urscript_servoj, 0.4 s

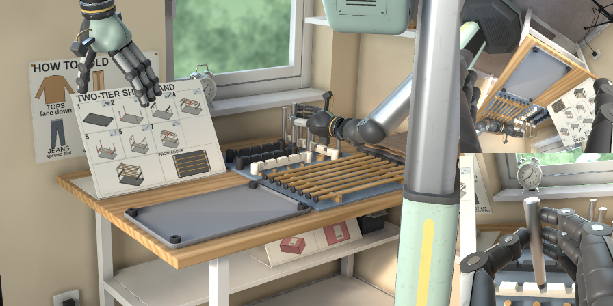R joints -43 14 -6 90 53 25 128, 289 -477 172, 84 -54 0, -54 -84 0, 9, tips 0 -15 143, 23 12 146, 0 12 146, -23 12 146. L joints 126 67 -132 108 -71 23 -60, 461 363 404, -4 -26 -96, 99 -14 0, 126, tips 0 76 145, 23 -74 147, 0 -74 147, -23 -74 147. Torso joints 926. Base. Camera -114 1518 666, 28 -92 -29, -96 -29 1
servoj([-0.7482, 0.2471, -0.1054, 1.5788, 0.9294, 0.4310, 2.2338]) # right
rq_move(236) # right
set_thumb([0.000, -0.015, 0.143]) # right
set_index([0.023, 0.012, 0.146]) # right
set_middle([0.000, 0.012, 0.146]) # right
set_ring([-0.023, 0.012, 0.146]) # right
servoj([2.2058, 1.1774, -2.3082, 1.8829, -1.2340, 0.4084, -1.0404]) # left
rq_move(0) # left
set_thumb([0.000, 0.076, 0.145]) # left
set_index([0.023, -0.074, 0.147]) # left
set_middle([0.000, -0.074, 0.147]) # left
set_ring([-0.023, -0.074, 0.147]) # left
set_torso([0.926])
set_base([0.000, 0.000, 0.0000])

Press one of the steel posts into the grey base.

servoj([-0.6831, 0.2485, -0.2297, 1.5989, 0.8582, 0.4648, 2.1076]) # right
rq_move(255) # right
set_thumb([0.000, 0.013, 0.128]) # right
set_index([0.023, -0.004, 0.139]) # right
set_middle([0.000, -0.005, 0.138]) # right
set_ring([-0.023, -0.004, 0.139]) # right
servoj([2.2069, 1.1783, -2.3080, 1.8841, -1.2347, 0.4082, -1.0400]) # left
set_base([0.000, 0.000, -0.0001])
